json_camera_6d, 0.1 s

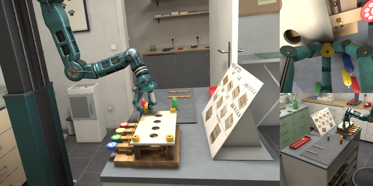R 33 74 1016, 10 95 29, -57 -18 80, 22, tips 0 -18 151, 18 11 151, -16 9 153. Base. Camera 466, -10 -96 -28
{"arm": {"position": [0.033, 0.074, 1.016], "rotation": [-0.815, 0.248, -0.523, -0.569, -0.181, 0.802], "gripper": 0.022, "thumb": [0.000, -0.018, 0.151], "index": [0.018, 0.011, 0.151], "middle": [-0.016, 0.009, 0.153]}, "base": [0.000, 0.000, 0.000]}

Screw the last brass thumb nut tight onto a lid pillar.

{"arm": {"position": [0.033, 0.075, 1.015], "rotation": [-0.989, 0.127, -0.075, -0.107, -0.271, 0.957], "gripper": 0.009, "thumb": [0.000, -0.011, 0.149], "index": [0.009, 0.005, 0.147], "middle": [-0.003, 0.002, 0.146]}, "base": [0.000, 0.000, 0.000]}
